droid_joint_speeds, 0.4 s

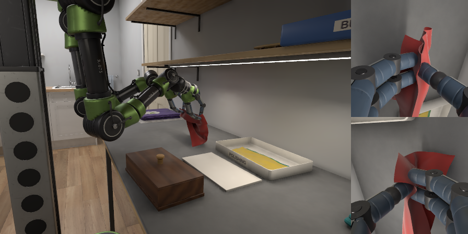R joints -25 -1 120 -29 -60 -153, 561 -81 950, 43 -2 -90, -90 3 -43, 0, tips 0 -4 144, 12 7 146, -12 6 147. L joints -20 -3 122 -19 -56 -161, 559 99 947, 43 -2 -90, 90 -3 43, 0, tips 0 16 143, 12 0 144, -12 2 145. Torso joints 617. Base. Camera 7 -920 1147, 45 87 -20, 89 -45 1

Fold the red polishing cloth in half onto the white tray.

[-0.01, -0.01, 0.03, -0.03, 0.02, 0.01, 1.00, 0.000, 0.000, 0.000, 0.000, 0.000, 0.000, 0.000, 0.000, 0.000, -0.01, -0.01, 0.03, -0.03, 0.03, 0.01, 1.00, 0.000, 0.000, 0.000, 0.000, 0.000, 0.000, 0.000, 0.000, 0.000, 0.000, 0.000, 0.000, 0.000]
